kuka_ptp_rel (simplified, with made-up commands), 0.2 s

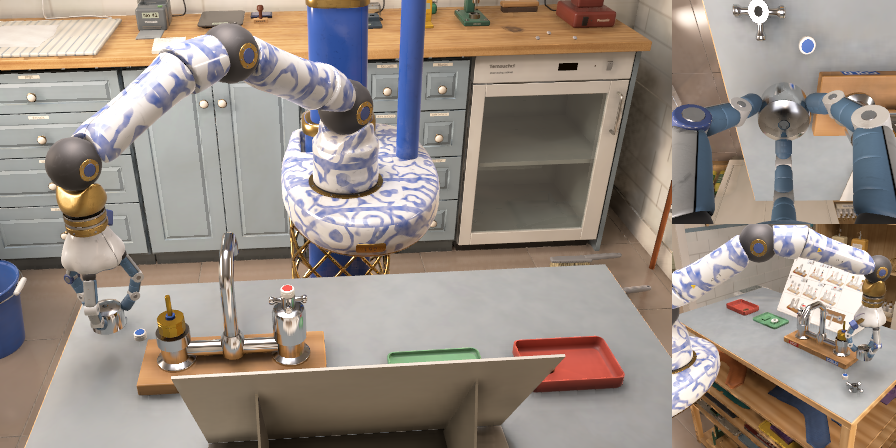R joints 46 52 7 58 -6 70 -100, 504 -411 941, 1 0 -100, 51 86 1, 46, tips 0 -31 146, 27 15 146, -27 15 146. Torso joints 531. Base. Camera 1412 -102 1616, -86 5 -51, 6 100 -1

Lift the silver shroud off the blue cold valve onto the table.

PTP_REL {A1 1.00, A2 3.49, A3 -0.21, A4 0.13, A5 -0.24, A6 -3.61, A7 -1.03}
GRIP(30.4)
